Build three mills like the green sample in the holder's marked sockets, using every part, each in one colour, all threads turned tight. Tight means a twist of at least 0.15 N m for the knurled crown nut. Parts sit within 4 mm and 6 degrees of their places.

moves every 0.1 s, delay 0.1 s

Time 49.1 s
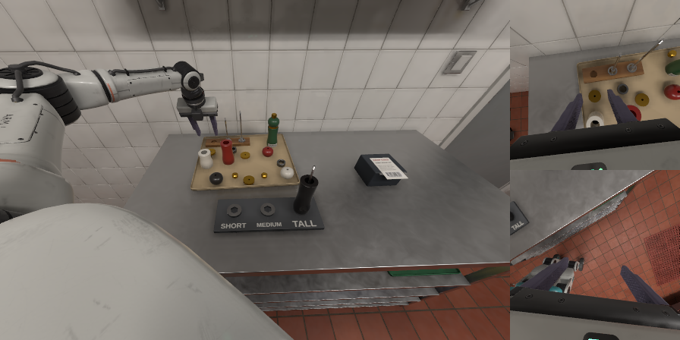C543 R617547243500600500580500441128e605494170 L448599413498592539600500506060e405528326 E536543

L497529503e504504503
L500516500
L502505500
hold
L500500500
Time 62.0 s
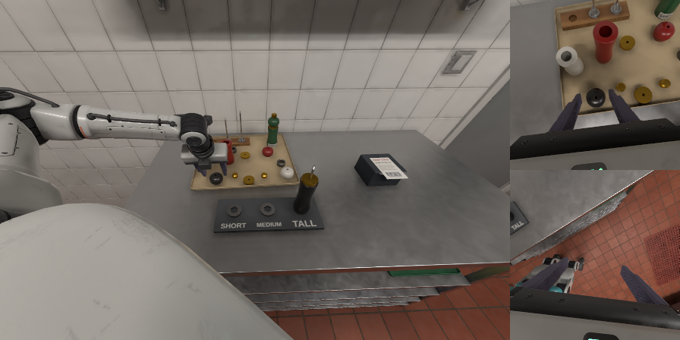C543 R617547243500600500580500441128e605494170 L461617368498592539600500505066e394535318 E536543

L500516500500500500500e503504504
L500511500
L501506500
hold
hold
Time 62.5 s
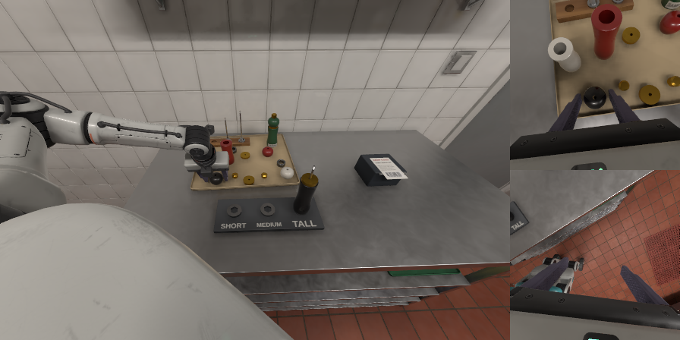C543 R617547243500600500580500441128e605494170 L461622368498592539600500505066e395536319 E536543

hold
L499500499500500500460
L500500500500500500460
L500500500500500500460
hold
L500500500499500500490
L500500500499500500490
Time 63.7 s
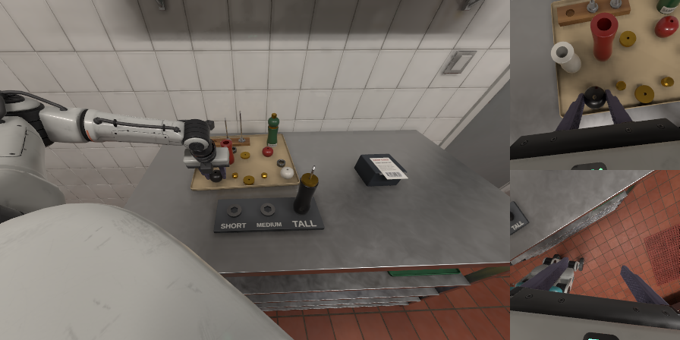C543 R617547243500600500580500441128e605494170 L463616367498592539600500505050e395535319 E536543

L538470486
L540470485e532480520
L540470485
L539470486
L540471486
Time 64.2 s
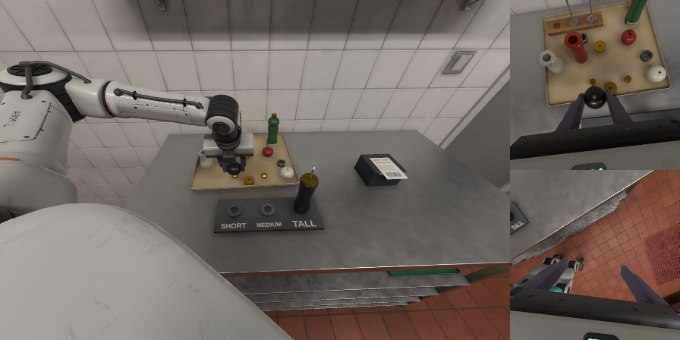C543 R617547243500600500580500441128e605494170 L483600360498592539600500505050e410526329 E536543

L540471485
L539470485e539478507
L539470486e539477504
L540470486e540479502
L540471485e540481499
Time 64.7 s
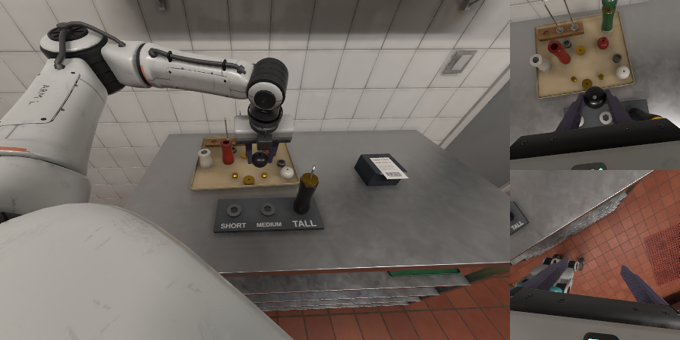C543 R617547243500600500580500441128e605494170 L505583351498592539600500505050e432515334 E536543

L539470485e540482496
L538471486e538483494
L536474487
L529482489
L520494493
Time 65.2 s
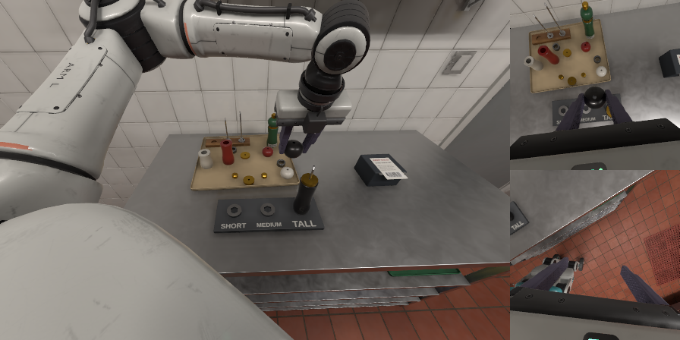C543 R617547243500600500580500441128e605494170 L526568343497592539600501505050e454505332 E536543

L510501497
hold
hold
L500500500
hold
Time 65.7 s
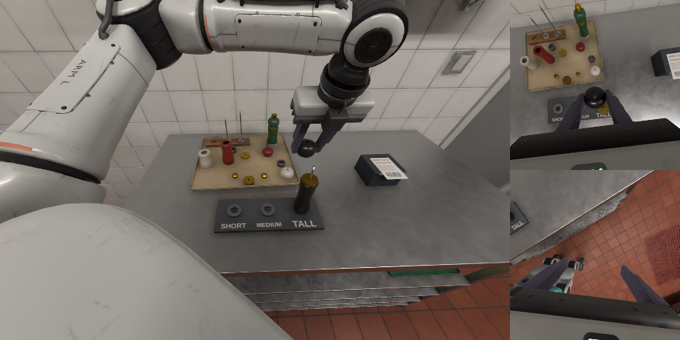C543 R617547243500600500580500441128e605494170 L532566341498592539600500505050e459505331 E536543

hold
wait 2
L503500496
L506501491
L507502488
L507502488
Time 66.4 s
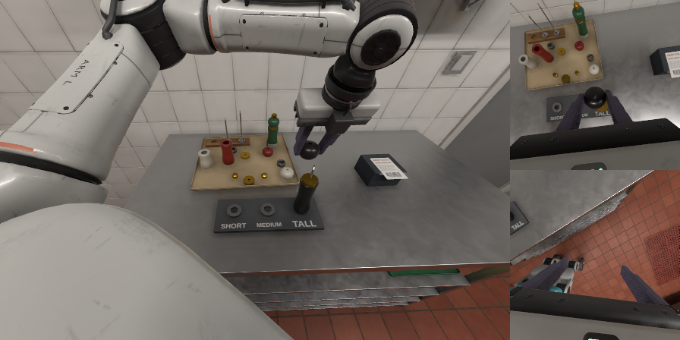C543 R617547243500600500580500441128e605494170 L533567338498592539600500505050e461504330 E536543

L507502489
L506503490
L504505492
L503505495
L502505498
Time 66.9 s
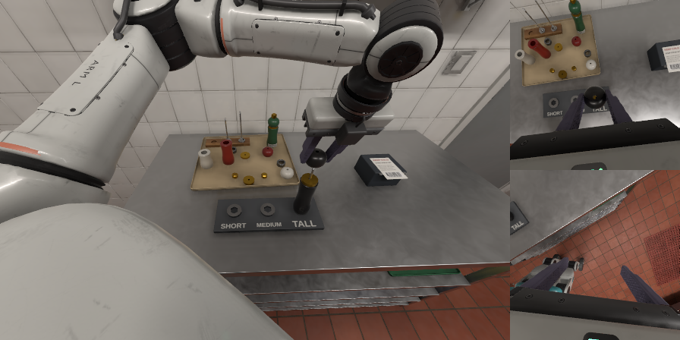C543 R617548243500600500580500441128e605494170 L536569333498592539600500505050e466505329 E536543

L500505500
L500505500e500499499
L500506500
L500506500
L500506500
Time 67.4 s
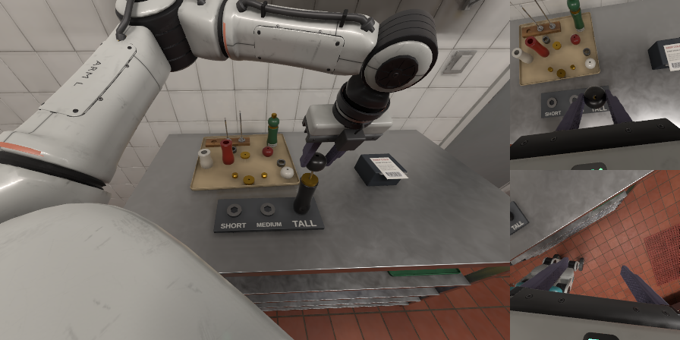C543 R617547243500600500580500441128e605494170 L537571333498592539600500505050e466505329 E536543

L500506500
L500507500
L500507500
L500506500
hold
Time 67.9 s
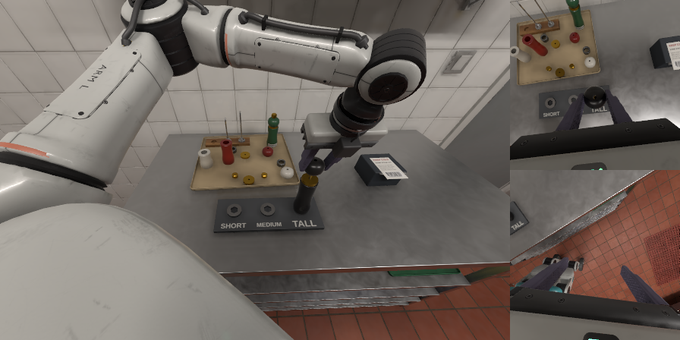C543 R617547243500600500580500441128e605494170 L537575333498592539600500505050e467507330 E536543

hold
hold
L500506500
L500512500
L500512500
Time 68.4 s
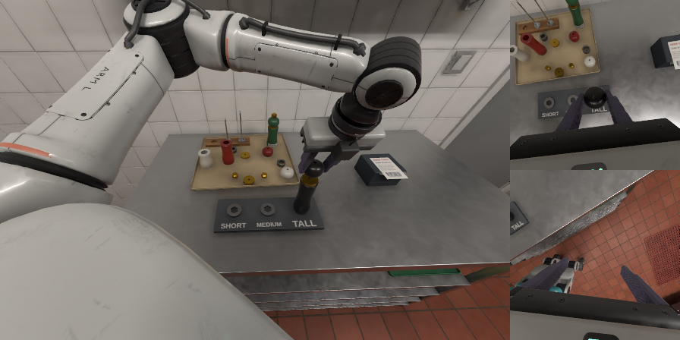C543 R617547243500600500580500441128e605494170 L537577333498592539600500505050e467507330 E536543

L500510499
L500509499
L500507500
L500504500
hold
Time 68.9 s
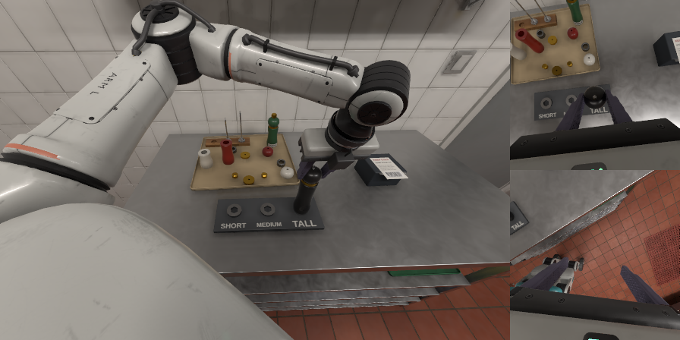C543 R617547243500600500580500441128e605494170 L537582333498592539600500505050e468510331 E536543

hold
L500501500500500500514
hold
hold
hold
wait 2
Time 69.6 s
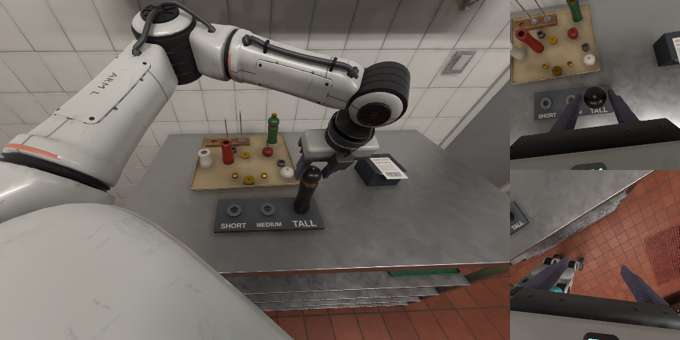C543 R617547243500600500580500441128e605494170 L537582333498592539600500505064e468510331 E536543

L500499500
L500491500
L500480500
L499468501e495484495
L496461503499499500500e492481494
L485467510497497500500
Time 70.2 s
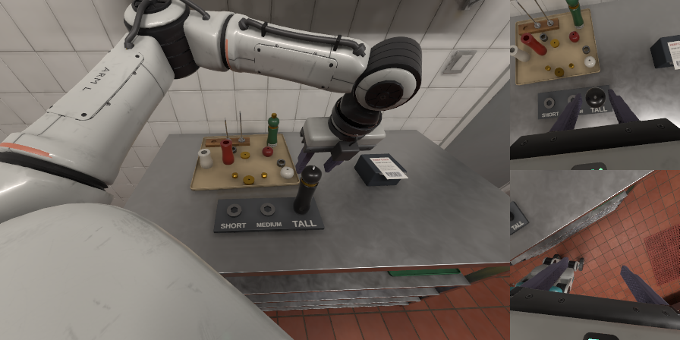C543 R617547243500600500580500441128e605494170 L536574333498592539600500505064e466506330 E536543

L473481518495495500500
L467502522493495499500
L466520523493495499500
L466529523494494500500e466518509
L467530522494494500500e467517506
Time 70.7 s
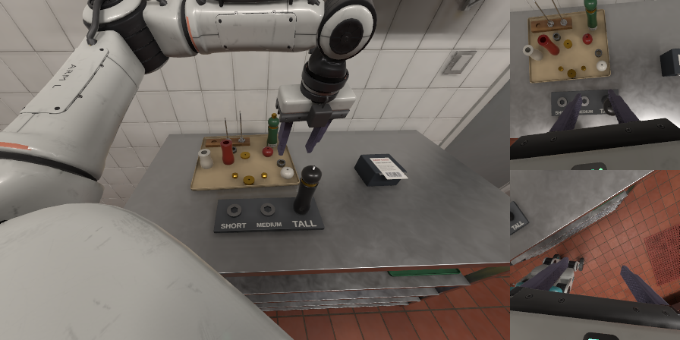C543 R617547243500600500580500441128e605494170 L523569342497595530599499513064e451508333 E536543

L467530522494494499500e467520505
L467530522494494499500e467520503
L467530522494494499500e468518500
L468529522494494498500
L467529523494494498500
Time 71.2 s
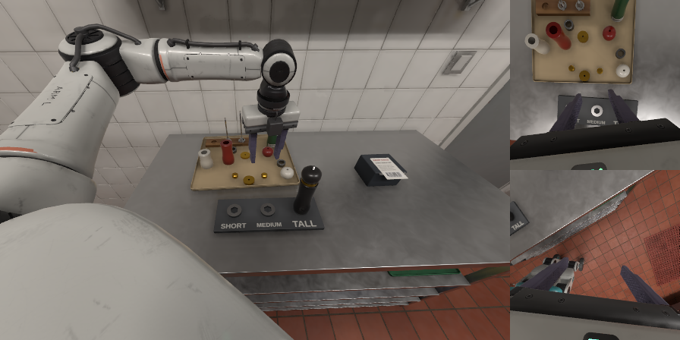C543 R617547243500600500580500441128e605494170 L505586355496598517597500524064e433518335 E536543

L467529523494495498500
L468530522494495498500
L468529522494494498500
L470528520495494498500
L475526517496496498500e490508497
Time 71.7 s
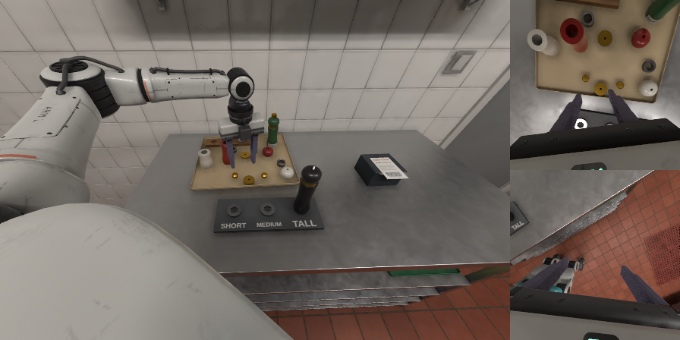C543 R617547243500600500580500441128e605494170 L487602367498600505594500535064e419528333 E536543

L484521511497497499500
L492515506
L497508502
hold
hold
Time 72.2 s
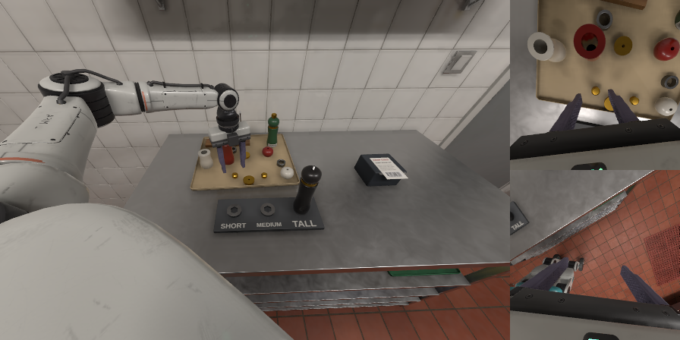C543 R617547243500600500580500441128e605494170 L479612373500600500592500539064e416532333 E536543

hold
hold
L501508500500500500474
L501516500
L501520500
L500520500
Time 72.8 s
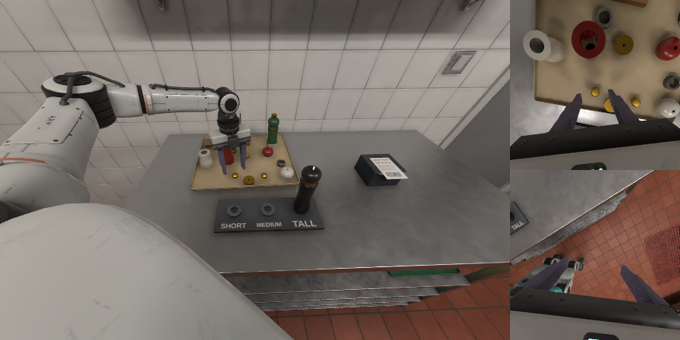C543 R617547243500600500580500441128e605494170 L479615373500600500592500539064e417533333 E536543

L500517500
L500512500
L500506500
hold
L501500500
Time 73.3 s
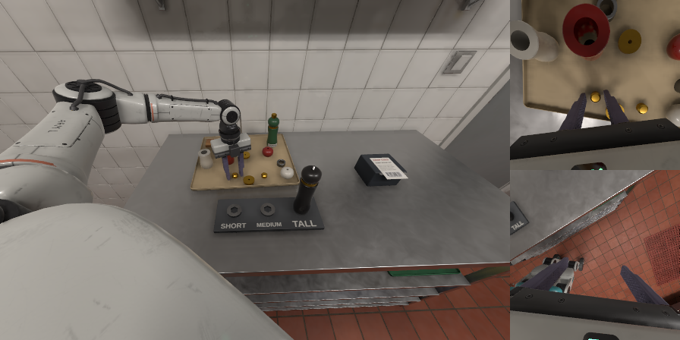C543 R617547243500600500580500441128e605494170 L479623373500600500592500539038e418535333 E536543

hold
L500500500
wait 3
L500500500500500500462
hold
hold
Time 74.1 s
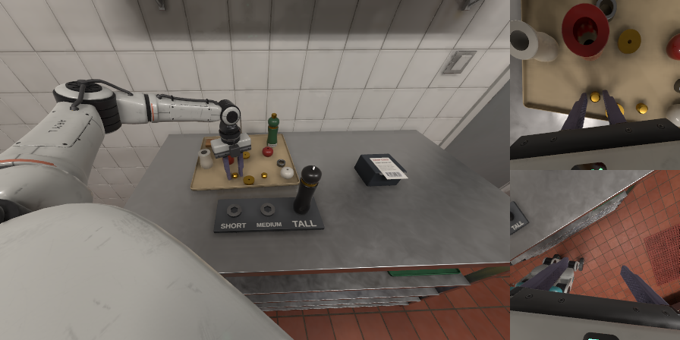C543 R617547243500600500580500441128e605494170 L479623373500600500592500539037e418535334 E536543

hold
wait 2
L500495500
L500486500
L503474498500498500500
L508464495500493500500e500485499
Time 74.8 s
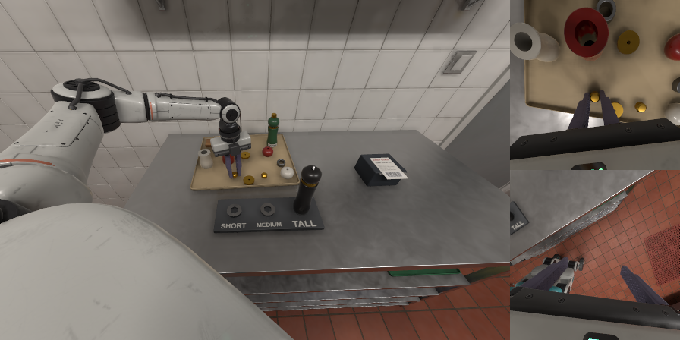C543 R617547243500600500580500441128e605494170 L479621373500600500592500539023e418535333 E536543

L515460490500485500500
L525463484499477500500
L532468480499471500500
L536471479500467501500
L537472478500466500500
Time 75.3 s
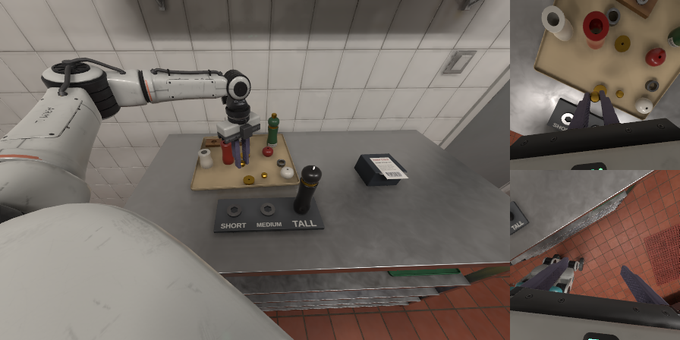C543 R617547243500600500580500441128e605494170 L489601366500600500574500567023e421527334 E536543

L536473477499466500500e526483504
L536473477499465500500e529482503
L537473477500465500500e529482501
L537473477500466500500e530481499
L536472478500466500500
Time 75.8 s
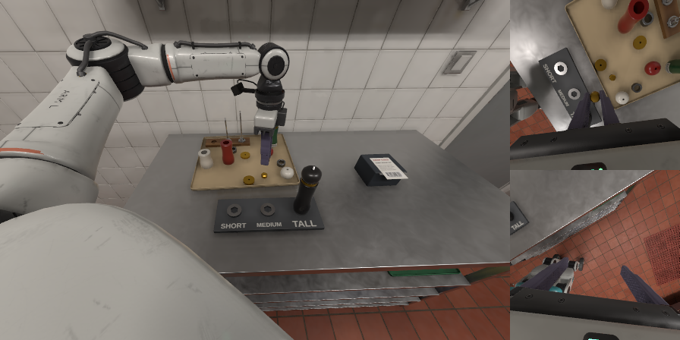C543 R617547243500600500580500441128e605494170 L510586353500600500518500598023e437518336 E536543

L536472478500465499500
L536473477500465499500
L535474478500467500500e533481491
L533476480500469500500e532481489
L527484484500475499500e525487490
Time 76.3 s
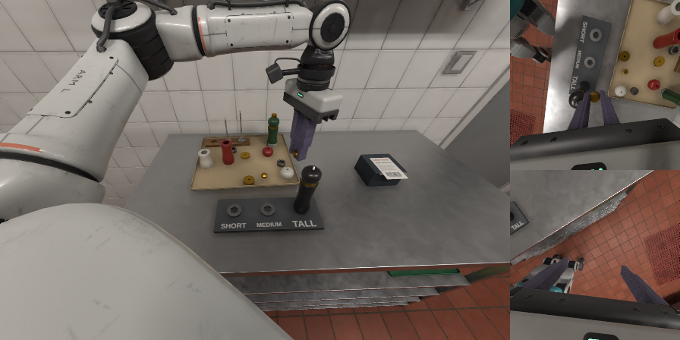C543 R617547243500600500580500441128e605494170 L529571341499600500455499589023e455508333 E536543

L518496490500484499500e515495494
L509502495499491499500
hold
hold
hold
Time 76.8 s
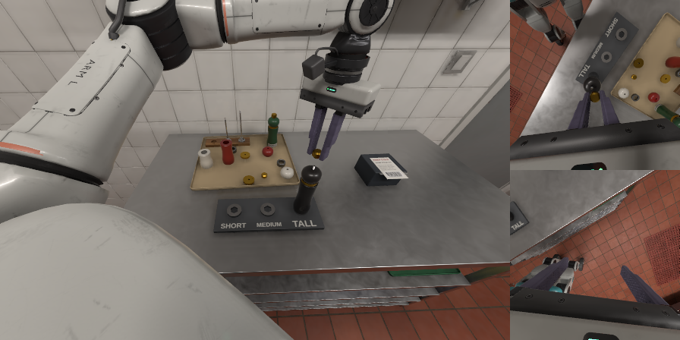C543 R617547243500600500580500441128e605494170 L538567335500600500432500573023e463505330 E536543

hold
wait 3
L499501497
L498502494
L498502494
L498503494
